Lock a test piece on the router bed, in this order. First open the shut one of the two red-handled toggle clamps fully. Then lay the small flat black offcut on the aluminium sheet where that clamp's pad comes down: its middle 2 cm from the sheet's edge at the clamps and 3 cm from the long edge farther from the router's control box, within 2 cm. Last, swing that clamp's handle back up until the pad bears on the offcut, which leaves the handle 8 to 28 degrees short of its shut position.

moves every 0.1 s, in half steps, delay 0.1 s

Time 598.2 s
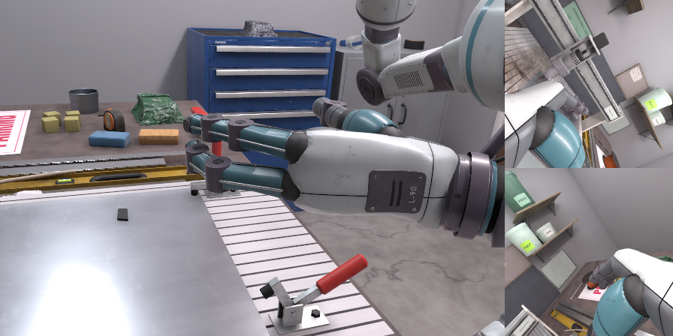C521 R510474486430539440435499576119t521486652i530630654m506630655e593550555 L504527348446496584584492554119t521513652i530370654m506370654e622622304

hold
R500498500
R500494500e489500496 L500502500e507496501
R501486502e483496492 Le517490503
R501480502e483490492 Le524486505
R502474499e484482494 L500502500e527482506
R502470499e485476496 Le531480506
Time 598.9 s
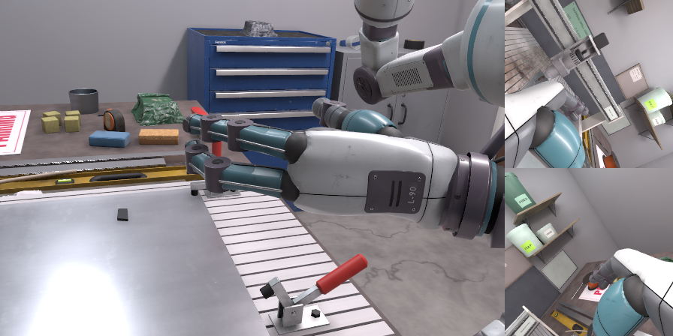C521 R511472486430539440435499576119t521486652i530630654m506630655e590549554 L504527348446496584584492554119t521513652i530370654m506370654e625620305

R500466500e487472495 Le536474506
R500462500e487468495 Le537472505
R500458500e488464497 Le538470507
R500458500e488464497 Le538468507
R500458500e489464494 Le537466505
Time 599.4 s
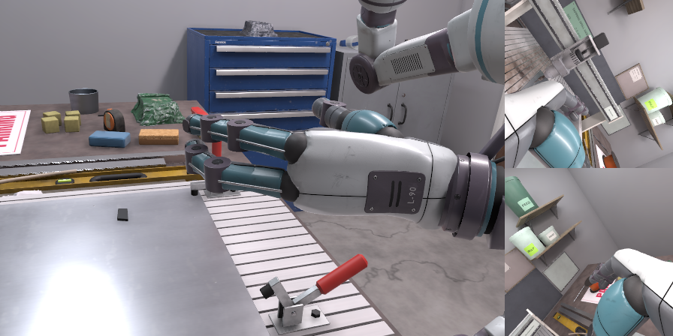C521 R511461486430539440434499576119t521486652i530630654m506630655e586538553 L504527348446496584584492554119t521513652i530370654m506370654e635612306

R500458500e489464494 Le537464503
R500458500e489464496 Le537464503
R500460500e489466494 L500500500e534464502
R500464500e490470493 L500500500e529466502
R500470500e491474495 Le524472500
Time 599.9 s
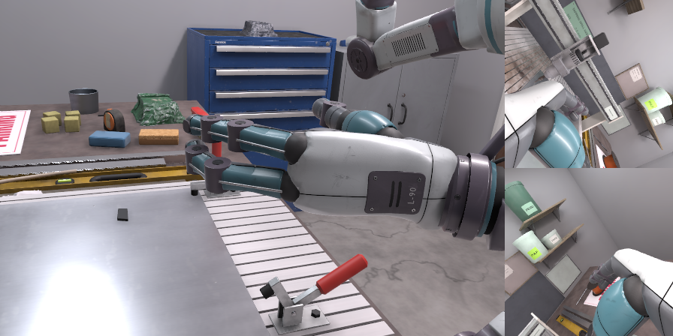C521 R511450486430539440434499576119t521486652i530630654m506630655e583529551 L504527348446496584584492554119t521513652i530370654m506370654e644602307

R500474500e491480495 L500498500e518476501
R497480499e489484494 Le513482501
R498486501e489490494
R498494501e489498494
Re491500495
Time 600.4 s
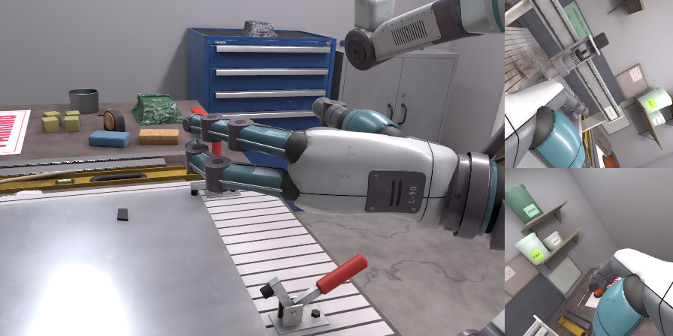C521 R510445486430539440435499576119t521486652i530630654m506630655e580525550 L504527348446496584584492554119t521513652i530370654m506370654e648598307

hold
hold
L498502525487498499500t500497501i500503501m500503500
L495508553471496500500t500494501i500507501m500507500
L492512585454494501500t500491501i500510501m500510500
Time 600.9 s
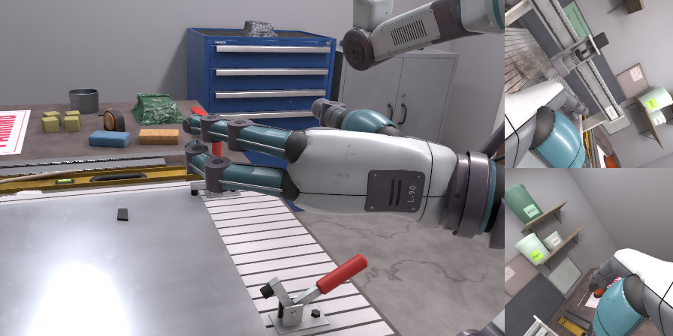C521 R511444486430539440435499576119t521486652i530630654m506630655e579525550 L504528351445502584584495555119t521512652i530372654m506372654e645598310

L488518606444494501500t500490500i500510500m500511500
R500500500 L487518618436494500500t500489500i500509500m500511500e430494516
L488522619434494499500t500489500i500509500m500511500e418484497
L489522617435492501500t500489500i500510500m500511500e404474486
L489524617436494500500t500489500i500510500m500511500e386464481
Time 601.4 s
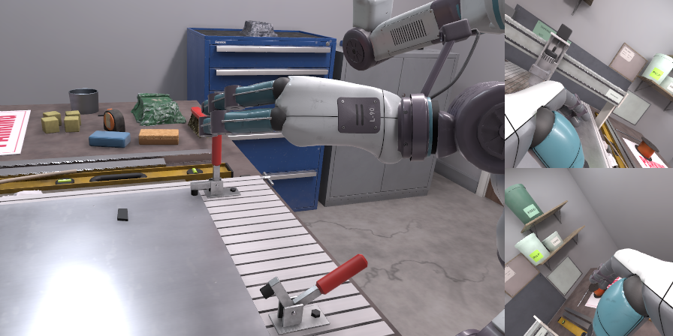C521 R510444486430539440435499576119t521486652i530630654m506630655e579525550 L501534376441539570580522555089t522497653i530387655m506387654e632598315

L487524618436494500500t500489500i500510500m500510500e380464506
L486526620436494498500t500489500i500511500m500510500e389470550
L487526627434494499500t500490500i500510500m500505500e395472580
L487526628434494499500t500498500i500504500m500505500e400468591
L488528624436494500500t500498500i500503500m500504500e404462589
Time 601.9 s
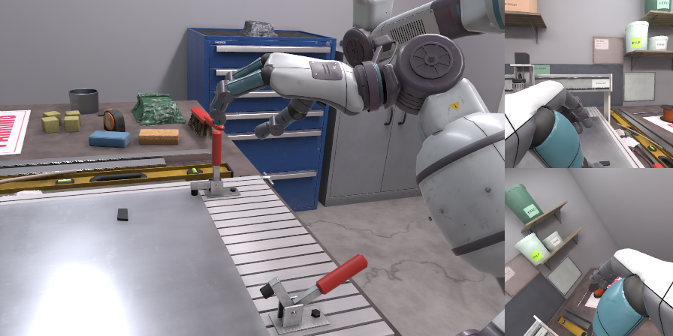C521 R510444486430539440435499576119t521486652i530630654m506630655e579525550 L497543409437572527577553536055t522479653i530405655m506403655e598589328

L488528619438494499500t500501500i500503500m500501500e390438567
L492524595451496498500t500493499i500507499m500502499e391426540
L494514566467498499500t500499500i500500499m500501500e411432522
L498508534482500499500t500499500i500498500e452462510
Le483486506
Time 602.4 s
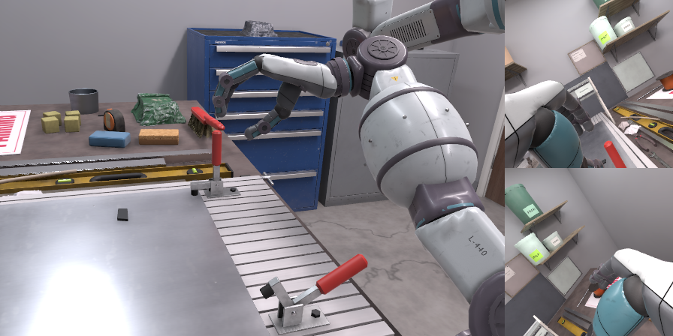C521 R510445486430539440435499576119t521486652i530630654m506630655e579525550 L495549431436576492575565514047t522476653i530410654m506406654e577575339

hold
hold
L479516503e485484487
L463534506e468468477
L459550507e461458467
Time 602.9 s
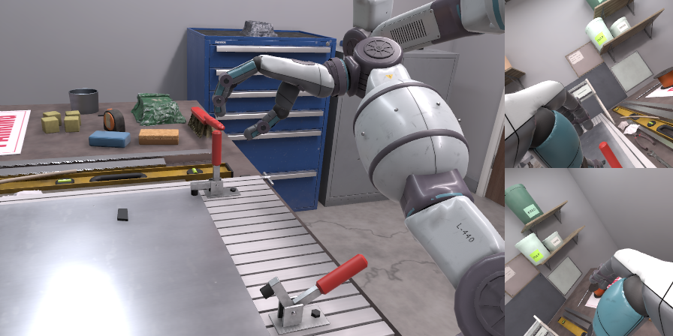C521 R511444486430539440435499576119t521486652i530630654m506630655e579525550 L492551433436576489575565512050t522477653i530407655m506407654e572570337

L472560506501502497500e463458466
L494556505e473466473
L514544507500500500500e492490486
L531524510501500502500e504506500
L539510513499500503500e514516507
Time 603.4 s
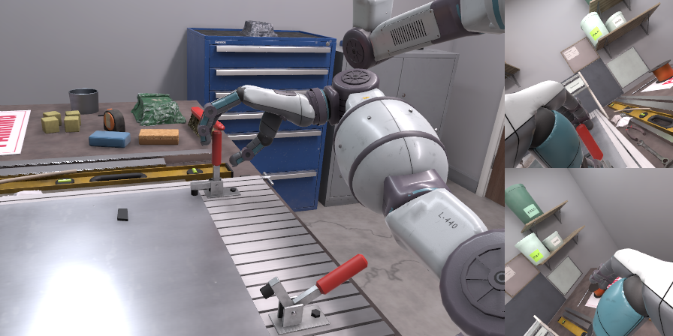C521 R510444486430539440435499576119t521486652i530630654m506630655e579525550 L489564435436576490575565512050t522477653i530406655m506407654e567565333

L551508517500502504500e526530515
L559512520499500507500i500503500e530532517
L562522521500500509500e537538519
L557528520500500509500i500503499e554552522
L546532514499500507500i500503499e567560523
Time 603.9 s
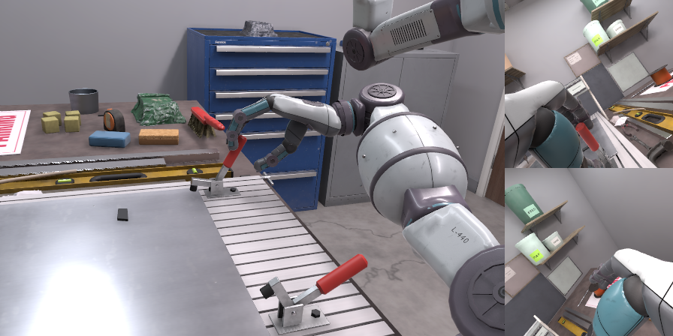C521 R510444486430539440435499576119t521486652i530630654m506630655e579525550 L503568439432572490571569511050t522477653i530406655m506406655e576574337

L534528511498500505500e562552521
L523524507e542532512
L518522505499500503500i499502500e522516505
L510514502m500501500e509506500
L505506502i499504500m500504499e503502501
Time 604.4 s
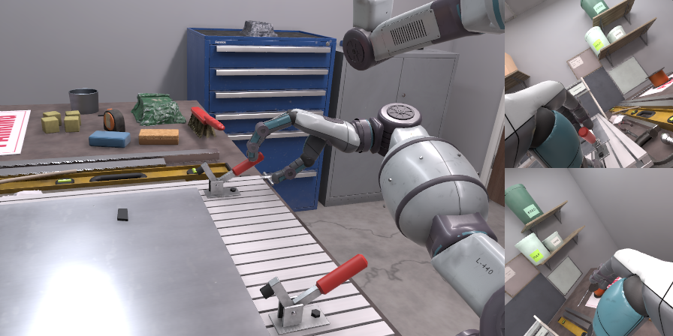C521 R511444486430539440435499576119t521486652i530630654m506630655e579525550 L510574442429569489569572511052t522477653i530405655m506404655e585581339

L503488501i499507500m500507499e495498504
L505468502i499508499m501508498e491494509
L522450505m501506499e491494515
L533440509502500499500m500502499e506504528
L515430504502500495500i501498500m500498500
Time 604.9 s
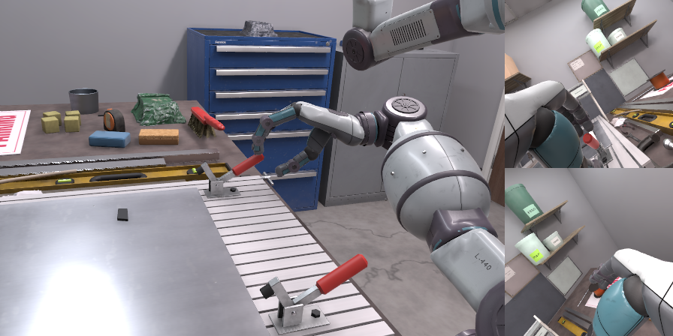C521 R510444486430539440435499576119t521486652i530630654m506630655e579525550 L513567443429569489569572510046t522477653i529411654m506410654e585581342

L486420498500498491500i501497501
L462418489501498488500i501497501m500498501e454464520
L457426487502500490500i500498500e430442501
L464442488501500493500e426434487
L477462493499500494500e440444488
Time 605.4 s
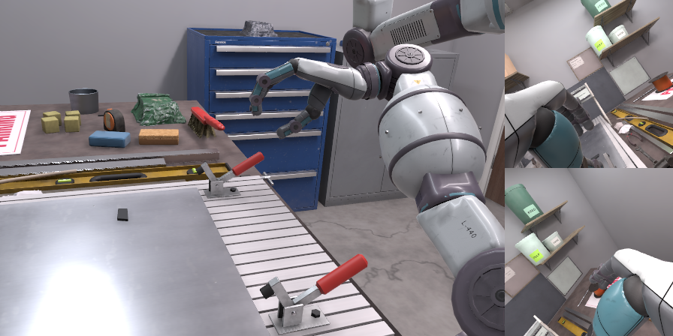C521 R510444486430539440435499576119t521486652i530630654m506630655e579525550 L508547441435575490574566512049t522477653i530407655m506407654e573571346

L488480497e465466491
hold
L500498500
hold
hold
Lt500504501i499494502m500505498
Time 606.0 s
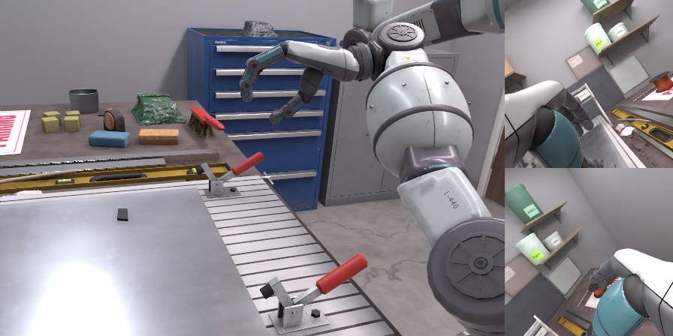C521 R510444486430539440435499576119t521486652i530630654m506630655e579525550 L506543441437577490576564512049t522477653i530407654m506407655e568567345

Lt500515502i497483502m500521485
Lt500527501i494476501m502536461
Lt500529498i493472497m502530450
Lt500522496i495480496m502515458
Lt500511497m501503482
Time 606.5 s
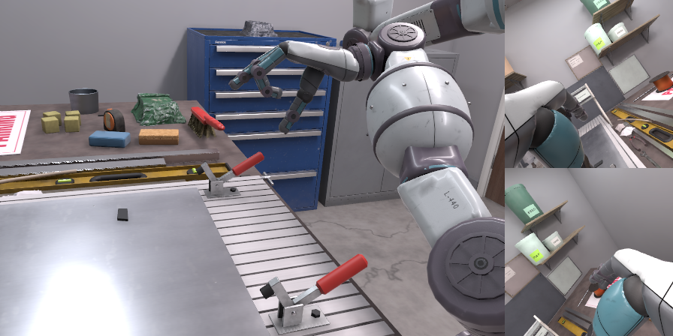C521 R510444486430539440435499576119t521486652i530630654m506630655e579525550 L506543441437577490576564512079t521509653i522373654m508445602e569567345

Li499497499m501501493
Lm500500496
hold
hold
hold
hold
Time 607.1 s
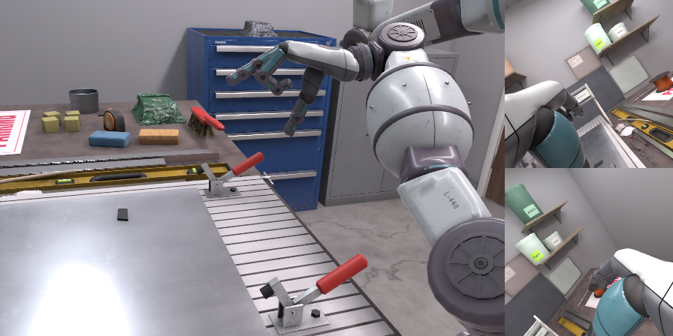C521 R510444486430539440435499576119t521486652i530630654m506630655e579525550 L506544441437577490576564512085t521514652i521370653m508446593e569567345

L497502499502500499500t500498501
L482506488504498494500t500490501i500503501e485486487
L461512476503496488500t500487502i500507502e470466472
L438516460504494479500t500487501i500510502e454444457
L422522447507492473500t500489500i500510501e447430445
L413524443508490470500t500490500i500510500e444420439
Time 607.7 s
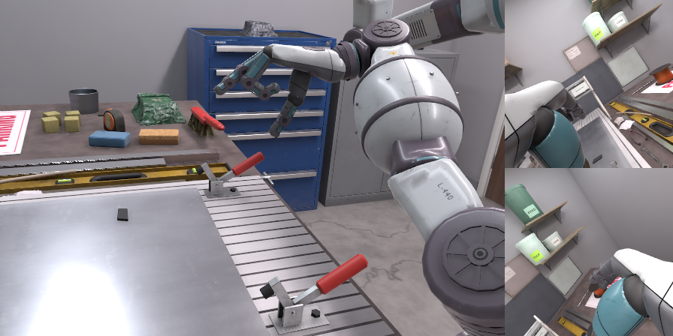C521 R511444486430539440435499576119t521486652i530630654m506630655e579525550 L498546436444582490580557515069t521501654i522378655m508446593e563561339

L413524443508490470500t500491499i500509499e450414441
L413524443508490470500t501491496i500510500e455412443
L413526443510490469500t501490489i499510496e458410446
L414530444510490469500t502489483i500510491e464416455
L416532445509492472500t502492485i502510486e481446471
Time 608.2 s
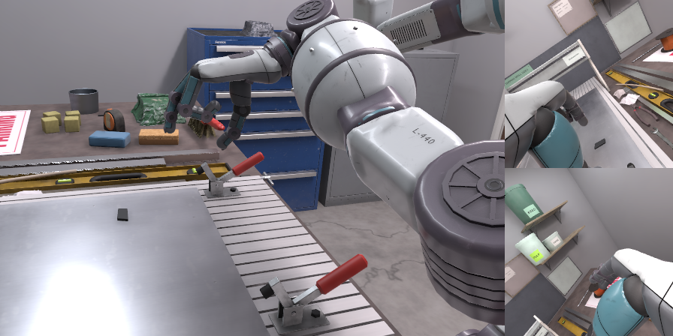C521 R510444486430539440435499576119t521486652i530630654m506630655e579525550 L474554419471596493591530529040t523482646i521397652m508446593e548534322

L425538450508492474500t501493491i503509485e494482487
L432542456507494477500t500493496i502509490e500502500
L439550462506494480500t500496498i500500501e499498503
L445554465505494482500t501491497i501505499m500500497e492476497
L455548472503496488500t500503500i500501498m501500500e488464492
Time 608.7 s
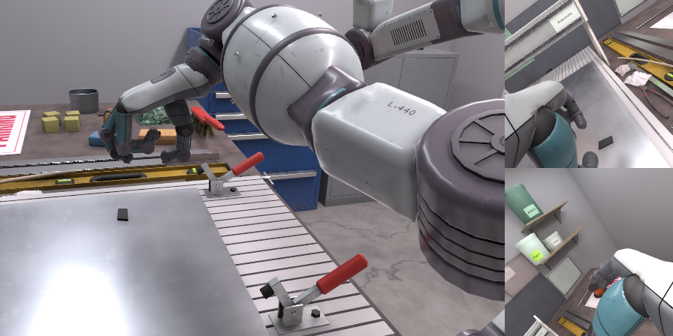C521 R510444486430539440435499576119t521486652i530630654m506630655e579525550 L457565407494600498593506537024t524472633i524408639m508446593e546529321

L467536480502498490500t500501501m500500501e489466494
L484518489i500501499e494480496
L497506497502500499500t500497499i501506498m500500499e498494496
L500502500t501492497i502511496m500501496
Lt500501500i500499500m500500501
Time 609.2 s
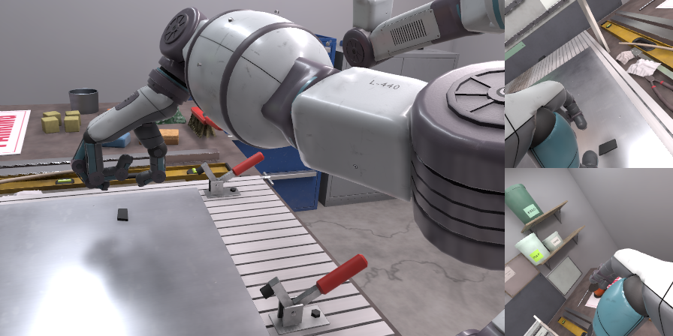C521 R510444486430539440435499576119t521486652i530630654m506630655e579525550 L451572403500600500592500538019t524470633i525415634m508446592e545524320

L498502501t500502501i499496502m500500502
L496518502
L495536502500498500500e498498505
L495550502t500501500e495490504
L494550501e496496506
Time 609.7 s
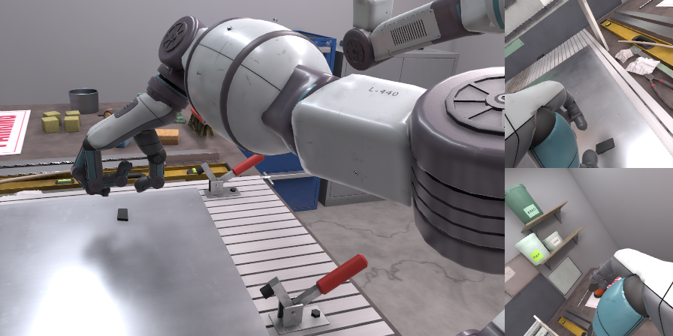C521 R511444486430539440435499576119t521486652i530630654m506630655e579525550 L450576404500600500592500539020t524470633i525413635m509446593e545525321

L496544500
L498530501
L500520500
L500518500
hold
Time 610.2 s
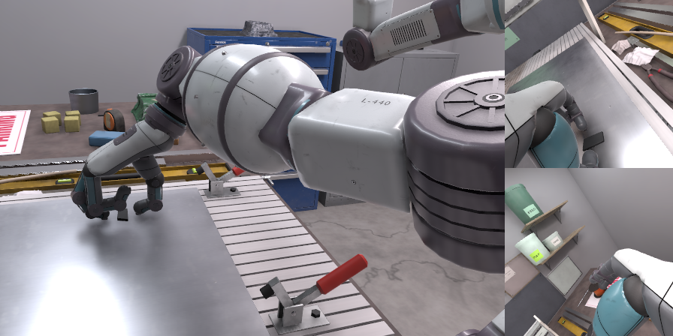C521 R510444486430539440435499576119t521486652i530630654m506630655e579525550 L449585404500600500592500539021t524471633i525413635m509446593e545526322

hold
L500506500t500498500i500501501
Lt500495500i501504501
hold
Li500504501
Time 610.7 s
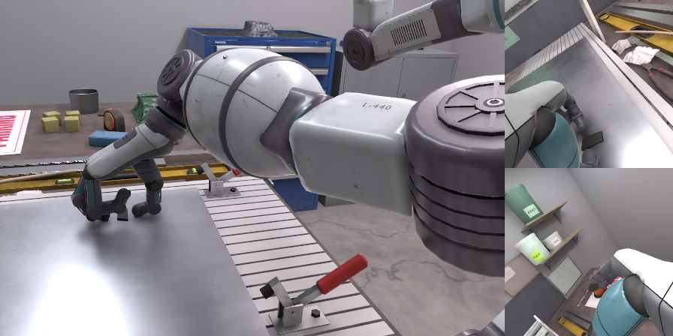C521 R511444486430539440435499576119t521486652i530630654m506630655e579525550 L449586404500600500592500539017t524468633i526416634m509446593e545527322

Lt500498500i500504501
Li500504501
Lt499498500i500504501
Lt499497500i500504501
Lt500497500i500504501
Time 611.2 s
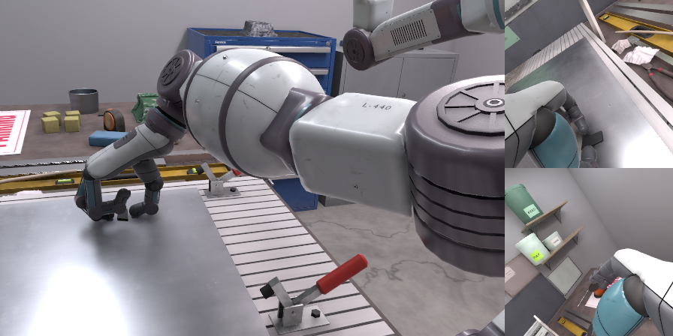C521 R511444486430539440435499576119t521486652i530630654m506630655e579525550 L449586404500600500592500539009t524464633i526423634m509446593e545527322

Lt500497500i500504501
Lt500497500i500504501
Lt500496500i500504501
Lt500496500i500504501
Lt500500499i500501500
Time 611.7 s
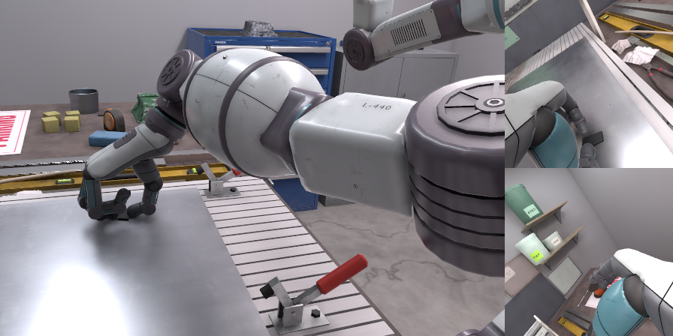C521 R511444486430539440435499576119t521486652i530630654m506630655e579525550 L449586404500600500592500539003t524460634i527428635m509446593e545526322

Lt501498498i501502499m500500498
Lt501495497i501504497m500501496
L501506502
Lt500494498i500505498m500500496
Lm500500496
Lm500500496
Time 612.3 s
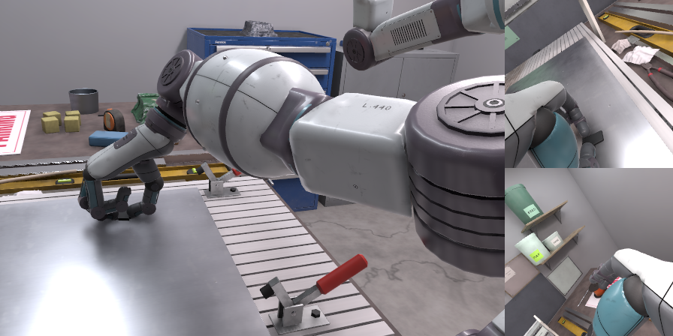C521 R511444486430539440435499576119t521486652i530630654m506630655e579525550 L449586404500600500592500539003t524460633i527428634m509447589e545527322

Lm500500496
hold
Lm500500496
hold
Lm500499497
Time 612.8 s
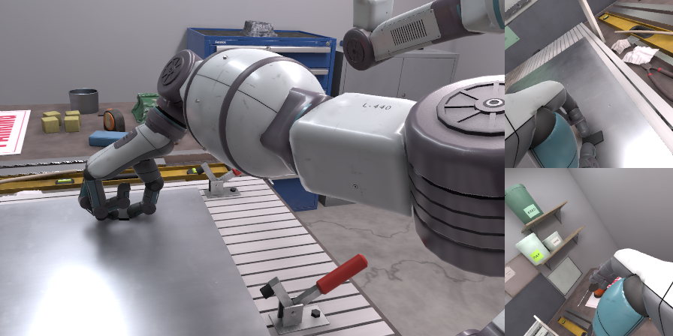C521 R511444486430539440435499576119t521486652i530630654m506630655e579525550 L449586404500600500592500539003t524460633i527428634m509446582e545527322

L500504500
L500496500
L500484500m500499498
L499472498
L500462500
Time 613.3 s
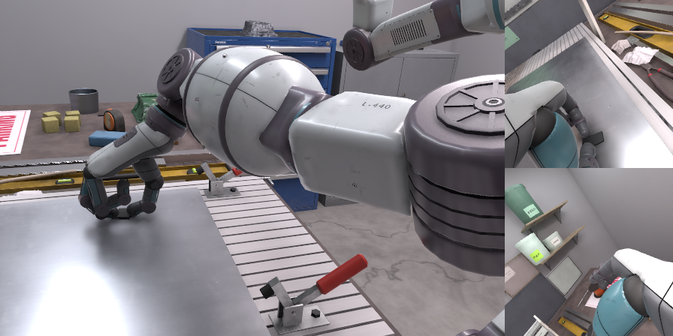C521 R510444486430539440435499576119t521486652i530630654m506630655e579525550 L449584404500600500592500539003t524460633i527428635m509445579e545526322

L504456505500508500500e493474490
L506454513500518500500e493470484
L510466522500534500500e496478477
L514484531500546500500e502490475
L516494535500552500500e505494476
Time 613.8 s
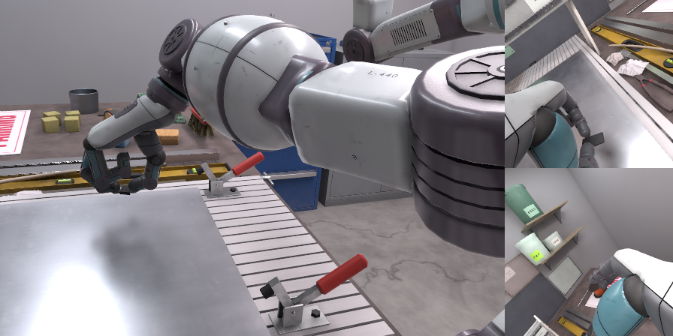C521 R510444486430539440435499576119t521486652i530630654m506630655e579525550 L450574406500600500596500527003t524460633i527428635m509445578e544520319

L516498535500556500500e505496476
L516500537502558499500e505496478
L516502537502556499500e505498482
L518500536503556501500e503498488
L521506537502556499500e504500489
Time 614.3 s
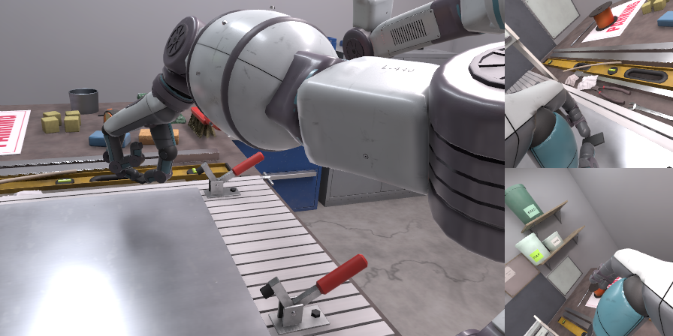C521 R510444486430539440435499576119t521486652i530630654m506630655e579525550 L455574417500600499596500472003t524460633i527428635m509445578e545519313

L529512535502552499500e503504492
L536522532502544499500e506512493
L537526523504530498500e507516492
L533526516504518498500
L521518508502508499500
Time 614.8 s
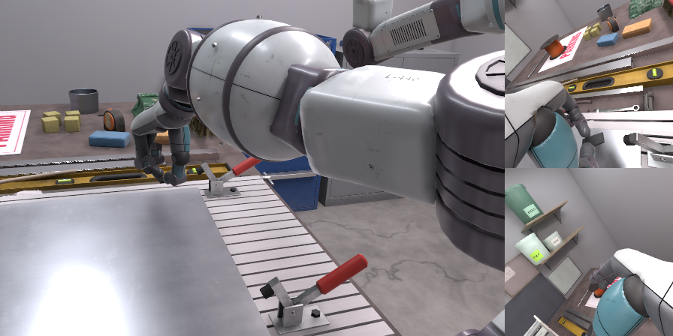C521 R510444486430539440435499576119t521486652i530630654m506630655e579525550 L462578424500600499580500440003t524460633i527428635m509445578e545520312

hold
hold
L510508502
L520516504
L525520506
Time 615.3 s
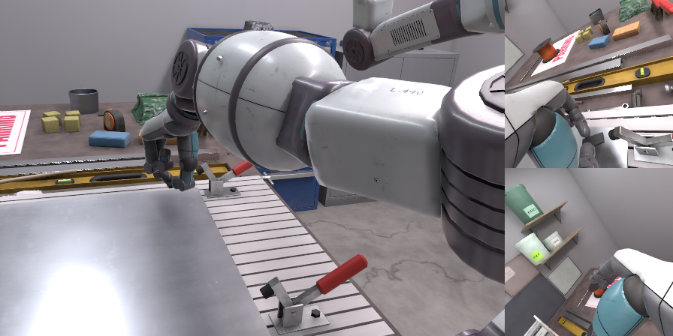C521 R510444486430539440435499576119t521486652i530630654m506630655e579525550 L466581426500600500578500437003t524460633i527428635m509445578e547523311

L523518507
L520518506
L516516506
L511514504
L505512502t501496499i501504498
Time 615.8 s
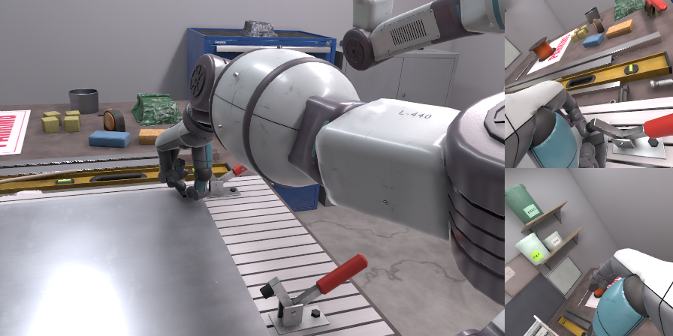C521 R510444486430539440435499576119t521486652i530630654m506630655e579525550 L471586427500600500578500437003t524460633i527428635m509445578e548526311

L503508501t500499500i500502500
Lt500501500i500499500
hold
Lt500501500i500498500
Lt500502500
